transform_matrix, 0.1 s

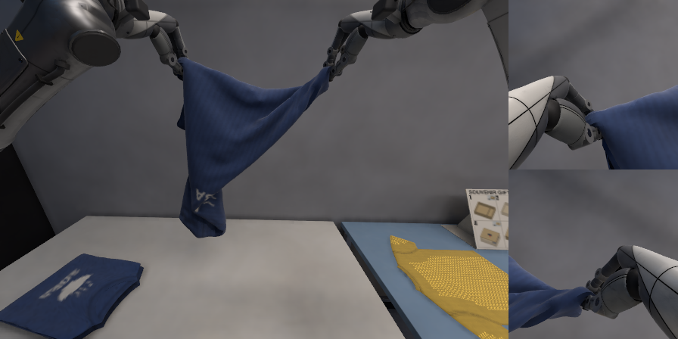R 630 -184 762, 68 18 -71, 68 18 71, 0, tips 17 39 135, 25 54 136, 9 57 138, -11 52 132. L 629 167 761, 68 -19 -71, -68 19 -71, 0, tips 17 -41 135, 26 -54 136, 5 -52 135, -11 -52 131. Base. Head 0 20. Camera 150 0 685, 94 0 -34, 0 -100 0
right matrix: -0.260 0.683 0.683 0.630 0.966 0.184 0.184 -0.184 0.000 0.707 -0.707 0.762; gripper: 0.000; thumb: 0.017 0.039 0.135; index: 0.025 0.054 0.136; middle: 0.009 0.057 0.138; ring: -0.011 0.052 0.132
left matrix: -0.263 -0.681 0.684 0.629 -0.965 0.186 -0.186 0.167 -0.001 -0.709 -0.706 0.761; gripper: 0.000; thumb: 0.017 -0.041 0.135; index: 0.026 -0.054 0.136; middle: 0.005 -0.052 0.135; ring: -0.011 -0.052 0.131
base: 0.000 0.000 0.000
head: -0.001 0.348

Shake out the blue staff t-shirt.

right matrix: -0.260 0.682 0.684 0.629 0.966 0.184 0.184 -0.185 0.000 0.708 -0.706 0.762; thumb: 0.023 0.082 0.113; index: 0.019 0.031 0.124; middle: 0.005 0.040 0.129
left matrix: -0.263 -0.680 0.685 0.628 -0.965 0.186 -0.186 0.166 -0.001 -0.709 -0.705 0.762; thumb: 0.022 -0.081 0.114; index: 0.018 -0.030 0.124; middle: 0.005 -0.040 0.128; ring: -0.011 -0.052 0.132
head: -0.002 0.347
